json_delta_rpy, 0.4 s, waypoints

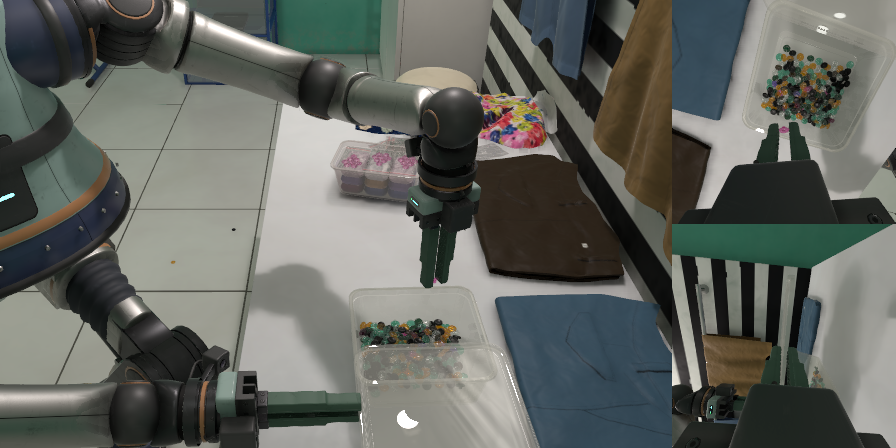R 532 170 100, 67 74 -1, -1 -1 -100, 7. L 467 397 113, 0 0 -100, -33 -94 0, 12. Camera 840 -161 656, -58 58 -57, 71 71 0

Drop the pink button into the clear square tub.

{"right": {"position": {"x": 22.7, "y": -20.8, "z": 0.0}, "grip": 0.05}, "left": {"position": {"x": 29.4, "y": -42.1, "z": -29.7}, "rotation": {"roll": -0.2, "pitch": -0.2, "yaw": 0.0}, "grip": 0.11}}
